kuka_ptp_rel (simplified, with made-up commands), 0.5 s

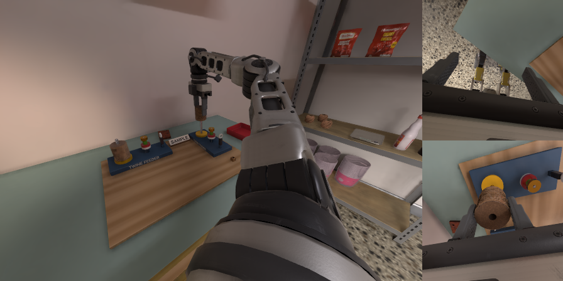R joints -32 114 31 53 -72 100 -84, 386 -619 147, 0 0 -100, -87 49 0, 51. L joints 146 15 -122 72 -36 98 -135, 429 91 287, 0 0 -100, 0 -100 0, 110. Torso joints 248. Base. Head -65 30. Camera 79 -82 346, 37 -78 -50, -90 -43 0

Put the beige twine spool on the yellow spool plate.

R: PTP_REL {A1 -1.62, A2 -4.40, A3 -2.17, A4 6.03, A5 -1.02, A6 -6.41, A7 2.53}
R: GRIP(39.0)
